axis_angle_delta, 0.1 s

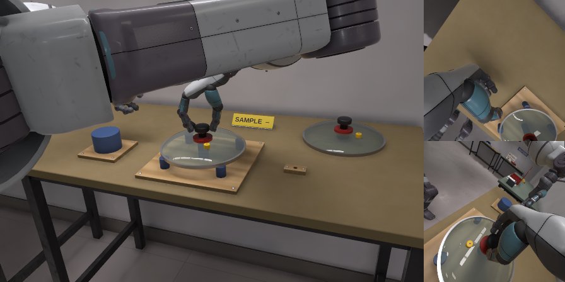R 740 -188 118, 0 1 -100, -12 99 1, 43, tips 21 26 153, 34 89 154, 9 90 154. L 811 69 153, -22 -79 -57, -15 -55 82, 43, tips 21 -27 153, 30 -89 155, 6 -90 154. Camera -171 -568 525, 85 33 -42, 34 -94 -5

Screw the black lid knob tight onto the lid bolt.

right position: 0.0 -0.1 0.0; rotation: -0.19 0.03 -0.98 0.6; thumb: 0.0 0.0 0.0; index: 0.0 -0.1 0.0; middle: 0.0 0.0 0.0
left position: 0.0 0.0 0.0; gripper: 4.2; thumb: 0.0 -0.1 0.0; middle: 0.0 -0.1 0.0
